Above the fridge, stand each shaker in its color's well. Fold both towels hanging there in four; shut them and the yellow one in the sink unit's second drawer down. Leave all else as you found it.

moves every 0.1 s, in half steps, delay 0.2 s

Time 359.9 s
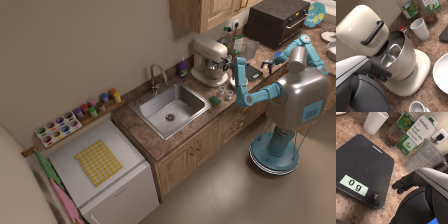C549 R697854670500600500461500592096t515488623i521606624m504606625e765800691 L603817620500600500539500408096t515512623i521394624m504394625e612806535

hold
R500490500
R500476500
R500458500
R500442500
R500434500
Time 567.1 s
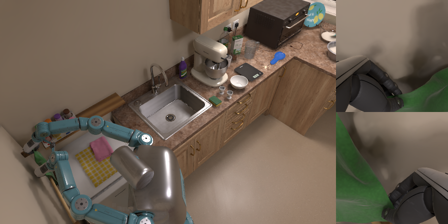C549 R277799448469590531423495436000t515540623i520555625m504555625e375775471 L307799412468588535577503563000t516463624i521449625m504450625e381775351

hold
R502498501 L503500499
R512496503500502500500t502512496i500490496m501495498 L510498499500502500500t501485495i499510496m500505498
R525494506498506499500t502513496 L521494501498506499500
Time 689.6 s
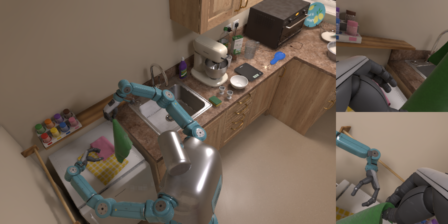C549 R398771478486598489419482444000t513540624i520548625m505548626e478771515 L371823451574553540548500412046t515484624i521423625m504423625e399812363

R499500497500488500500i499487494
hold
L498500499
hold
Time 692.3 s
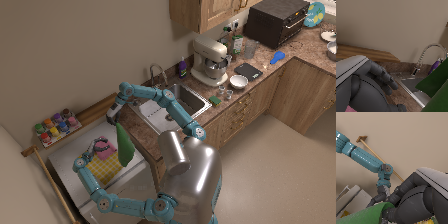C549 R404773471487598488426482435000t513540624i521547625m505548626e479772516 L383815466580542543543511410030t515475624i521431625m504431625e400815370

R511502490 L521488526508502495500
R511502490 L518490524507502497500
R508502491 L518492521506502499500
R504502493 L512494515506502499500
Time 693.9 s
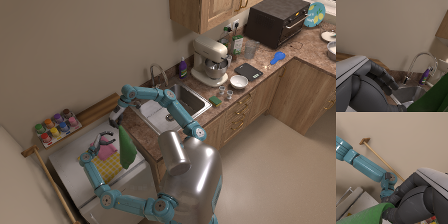C549 R408773467487598488426482435000t513540624i521547625m505548626e480773518 L391811475583535544540518410030t515476624i521431626m504430625e402817376

hold
hold
hold
hold
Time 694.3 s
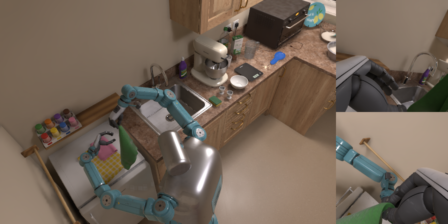C549 R408773467487598488426482435000t513540624i521547625m505548626e480773518 L391811475583535544540518410030t515476624i521431626m504430625e402817376

hold
hold
hold
hold
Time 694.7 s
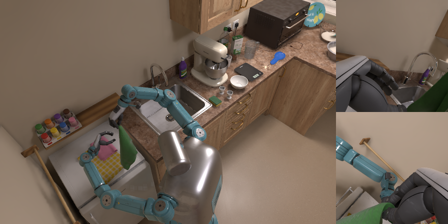C549 R408773467487598488426482435000t513540624i521547625m505548626e480773518 L391811475583535544540518410030t515476624i521431626m504430625e402817376

hold
L505502503e499496494
L511502505
L519504507
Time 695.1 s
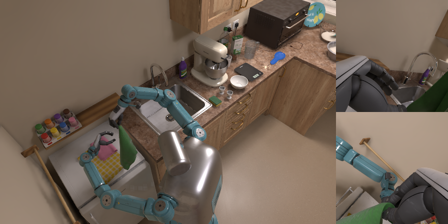C549 R408773467487598488426482435000t513540624i521547625m505548626e480773518 L391811475583535544540518410030t515476624i521431626m504430625e402817376

L523508508
L525508509
L527508510
L527508510
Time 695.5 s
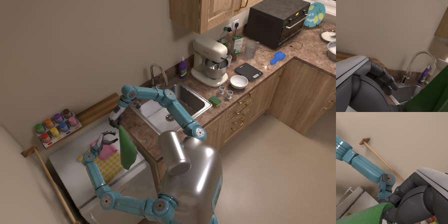C549 R408773467487598488426482435000t513540624i521547625m505548626e480773518 L395812476583535544540518410030t515476624i521431626m504430625e402818375

L527508510503500499500
L523508508
L521506509
L515504507
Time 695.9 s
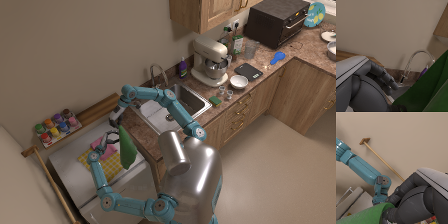C549 R408773467487598488426482435000t513540624i521547625m505548626e480773518 L401814479583534544540519410030t515476624i521431626m504430625e402820374

L511502505
hold
hold
hold
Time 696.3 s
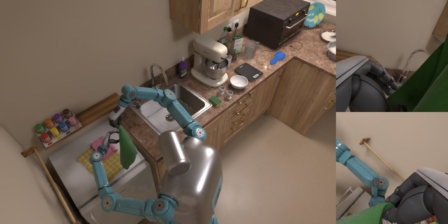C549 R408773467487598488426482435000t513540624i521547625m505548626e480773518 L404815480583534545540519410030t515476624i521431626m504430625e403822374

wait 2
Lt500497500i500503500m500501500
Lt500494500i500506500m500504500
hold
Lt500495500i500506500m500504500
Lt500496500i500506500m500504500
Lt500496500i500506500m500504500
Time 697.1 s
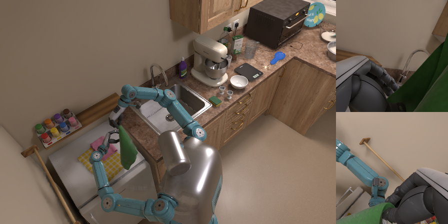C549 R408773467487598488426482435000t513540624i521547625m505548626e480773518 L404815480583534545540519410021t515471624i521436626m504433625e403822374

Lt500496500i500506500m500504500
Lt500496500i500506500m500504500
Lt500496500i500506499m500504500
Lt500496500i500505499m500504500
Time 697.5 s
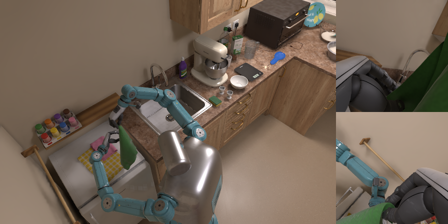C549 R408773467487598488426482435000t513540624i521547625m505548626e480773518 L404815480583534545540519410011t515466624i521443626m504438625e403822374

Lt500496500m500504500
Lt500496500i500504500m500505500
Lt500495500i500505499m500505500
Lt500493500m500505500
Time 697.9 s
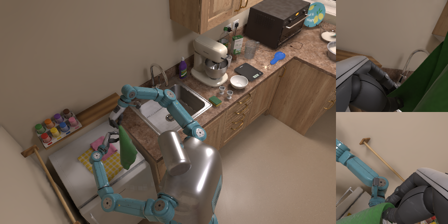C549 R408773467487598488426482435000t513540624i521547625m505548626e480773518 L404815480583534545540519410002t515462625i521448625m504443625e403822374

Lt500492499m500505500
Lt500497499i500502499m500505500
Lt500493498i499504499m500501500
Lt501485495i499509497m500503498
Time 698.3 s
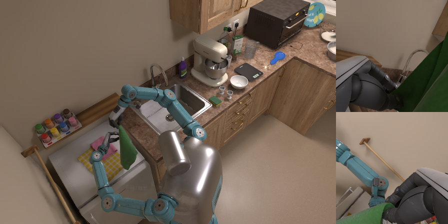C549 R408773467487598488426482435000t513540624i521547625m505548626e480773518 L404815480583534545540519410000t515461626i522448626m504449626e403822374

Lt502478492i498514495m501505497
Lt502475490i498516493m501506496
hold
hold
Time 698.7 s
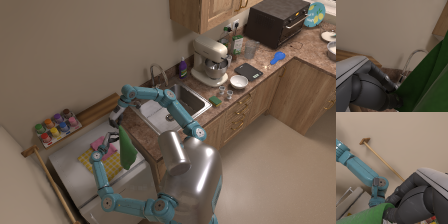C549 R408773467487598488426482435000t513540624i521547625m505548626e480773518 L404815480583534545540519410000t515460626i522449626m504450626e403822374

Lt502476491m500507496
hold
hold
hold
hold
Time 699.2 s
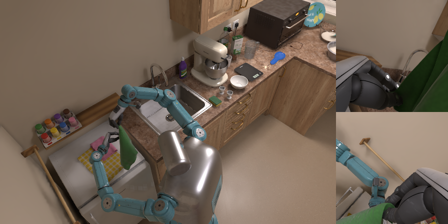C549 R408773467487598488426482435000t513540624i521547625m505548626e480773518 L404815480583534545540519410000t516457625i525450626m504449625e403822374

hold
hold
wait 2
R502502501500506500500 L496500495497498501500
R505504503500512500500 L491498492495496504500
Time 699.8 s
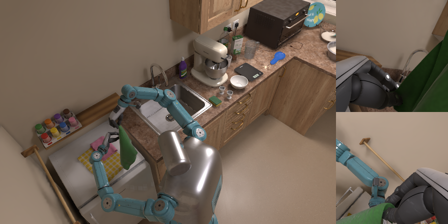C549 R408773467487598488426482435000t513540624i521547625m505548626e480773518 L404815480583534545540519410000t516457625i525450626m504449625e403822374

R506504506500518500500 L485494486493492507500
R506506509501524498500 L480490483489490510500
R507508507501528498500 L479490481489488510500
R507508507500528500500 L476490482489488510500
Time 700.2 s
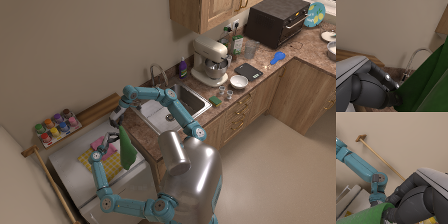C549 R409774467486598489421482441000t513540624i521547625m505548626e482772519 L402814478580538546543517411000t516457625i525450626m504449625e402820371

R506508509500528500500 L477492480489490510500
R506508509500528500500e523482505 L479492481489490510500
R506508509501530498500e521482504 L479490481489488510500e492464471
R507508507503530499500 L479490481488488511500
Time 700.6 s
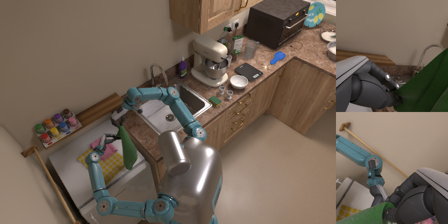C549 R410776469485599492411483458000t513540624i521548625m505548626e486771521 L397813474573548549549513414000t516457625i525450626m504449625e399814366

R507508507502528501500 L477490480488488511500
R506510509500528500500 L477492480489490510500
R506508509501528498500 L480490483489490510500
R507508507501528498500 L480488483488490511500
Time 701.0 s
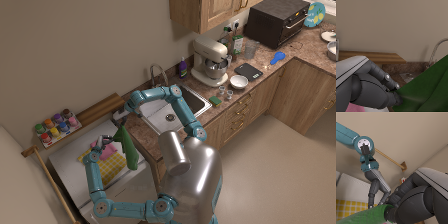C549 R411778471484599497404484478000t513540624i521548625m505548626e490768522 L391811470565557551555510417000t516457625i525450626m504449625e398807361

R507508507500528500500 L485484483489492514500
R506508509500528500500 L489482484489496514500m501507497
R505508508501528498500 L490478482487498516500
R506510506502528497500 L490478482487496516500
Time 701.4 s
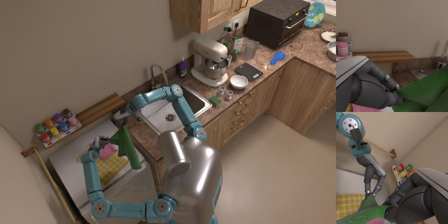C549 R413780473484599500401484499000t513540624i521548625m505548626e492765521 L387809467556566550560509421000t516457625i525450626m504449625e398801358

R503510507505528496500 L492478483487496516500
R503510507506528494500e496478481 L492476483489498514500
R503510507506528494500e495476478 L492478483489498514500
R503510507505528496500 L492478483487496516500
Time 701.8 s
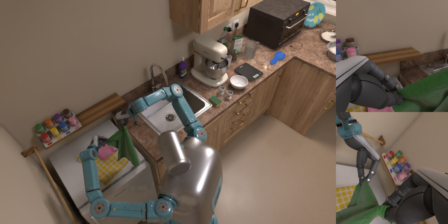C549 R414782475486599505403486519000t513540624i521548625m505548626e491763519 L385804463546576545561509421000t516457625i525450626m504450625e398794356

R502510508505528496500 L492478483487496516500
R502510508505528496500 L491478485487496516500
R502510508505528496500 L491478485487496516500
R503510507506528494500 L492478483487498516500
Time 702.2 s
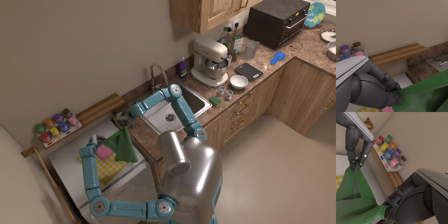C549 R415784476491599511409488539000t513540624i521548625m505548626e489758514 L383800459537585539562509422000t516457625i525449626m504450625e399787356

R503510507506528494500 L492478483489498514500
R502512508503528495500 L492478483490496515500
R502512508503526495500e493482474 L492478483487496516500e511468498
R502512508506526494500e499472468 L492480483487496516500e510468499
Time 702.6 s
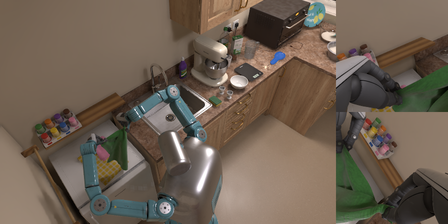C549 R415786478498599515418489557000t513540624i521548625m505548626e486756509 L380796455526591532563509423000t516457625i525449626m504450625e401782356

R503508507505524496500e501470465 L493480486489498514500e509474501
R501508506504522498500e501476469 L494484487491498511500
R501506506504516498500e500486478 L494488491495498508500
R502504504502510497500 L496492495496498507500
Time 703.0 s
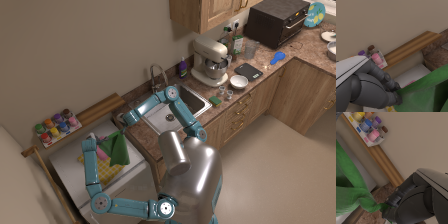C549 R416788480504598518430490571000t514540624i521548625m505548626e485751503 L378791451514596524564510424000t516457625i525449626m504450625e403776355

L498496496
R500500500500502500500
hold
hold
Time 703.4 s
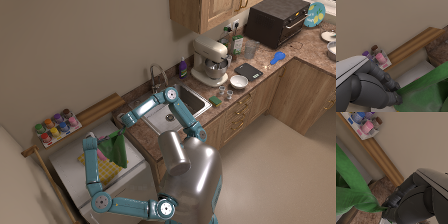C549 R416789481508598519436490576000t514540624i521548625m505548626e484750500 L377790450509597521564510424000t516456625i525449626m504450625e404773356

hold
hold
hold
hold
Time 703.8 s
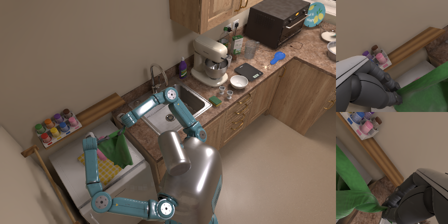C549 R416789481507598519437490577000t514540624i521548625m505548626e484750500 L377790450509597521564510424000t516456625i525449626m504450625e404773355

hold
hold
hold
hold
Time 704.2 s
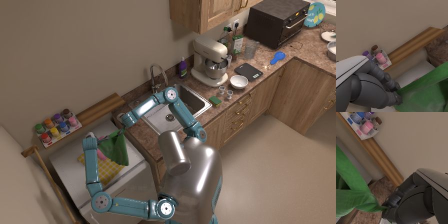C549 R416789481507598519437490577000t514540624i521548625m505548626e484750500 L377790450510597521564510424000t516456625i525449626m504450625e404773355

hold
hold
hold
hold
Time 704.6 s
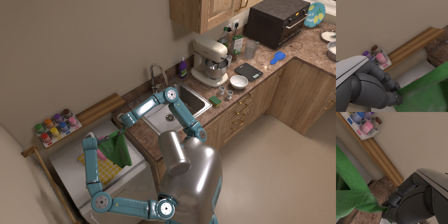C549 R416789481507598519437490577000t514540624i521548625m505548626e484750500 L377790450510597521564510424000t516456625i525449626m504450625e404773355

hold
hold
hold
hold
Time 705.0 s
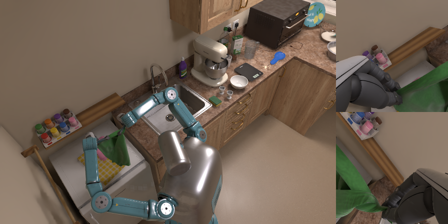C549 R416789481507598519437490577000t514540624i521548625m505548626e484750500 L377790450510597521564510424000t516456625i525449626m504450625e404773355

hold
hold
hold
hold
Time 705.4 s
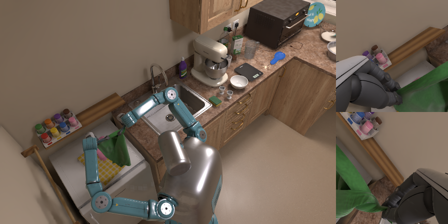C549 R416789481507598519437490577000t514540624i521548625m505548626e484750500 L377790450510597521564510424000t516456625i525449626m504450625e404773355

hold
hold
hold
hold
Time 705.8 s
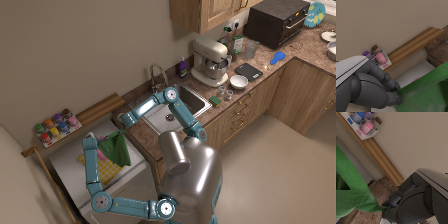C549 R416789481507598519437490577000t514540624i521548625m505548626e484750500 L377790450510597521564510424000t516456625i525449626m504450625e404773355

hold
hold
hold
hold
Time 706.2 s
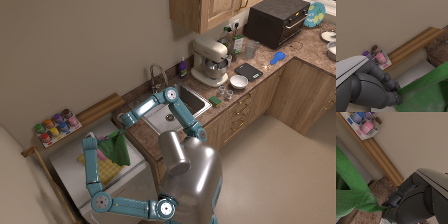C549 R416789481507598519437490577000t514540624i521548625m505548626e484750500 L377790450510597521564510424000t516456625i525449626m504450625e404773355

hold
hold
hold
Rt503519492i498488494m500493496
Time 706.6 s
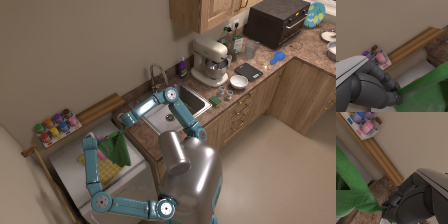C549 R416789481507598519437490577000t514540624i521548625m505548626e484750500 L377790450510597521564510424000t516456625i525449626m504450625e404773355

Rt502508497i499499499m499503499
Rt502489500i501516501m499515500
Rt502479500i501520500m500525500
Rt502477500i501522499m501522500
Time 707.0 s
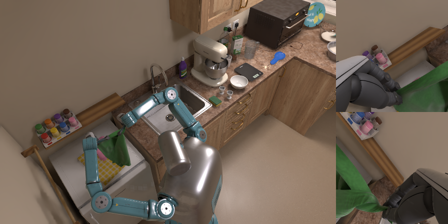C549 R416789481507598519437490577000t513541624i520550625m504548625e484750500 L377790450510597521564510424000t516456625i525449626m504450625e404773355

Rt500486500
R500500500t500495500i500506500
Rm500501500
R503500502
